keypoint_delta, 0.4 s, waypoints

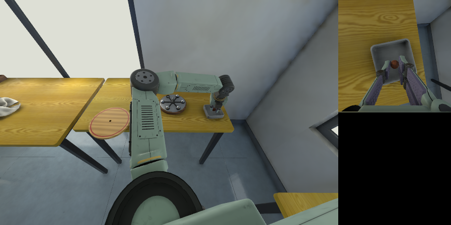R 295 526 517, 17 94 31, 98 -13 -16, 20. Base. Camera 580, 0 74 67, 100 0 0

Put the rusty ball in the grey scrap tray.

R503523507489501503513498499 B500500500
